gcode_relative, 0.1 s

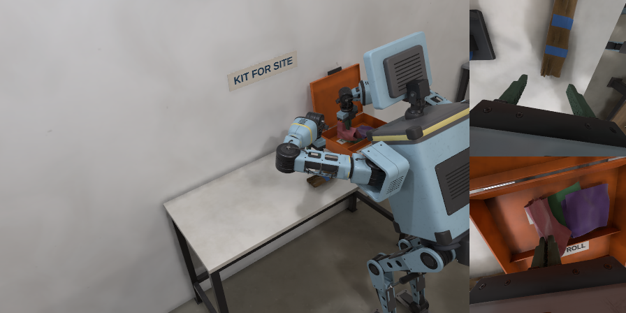R 598 -126 112, 1 -16 -99, 6 -99 16, 4. L 452 232 147, 0 1 -100, -100 2 0, 76. Base. Camera -715 1165 1213, 76 -33 -56, -48 -87 -13

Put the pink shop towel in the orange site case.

T1 G91 G1 X-0.6 Y8.1 Z-6.0 A-1.1 B0.0 C0.0 S6.1
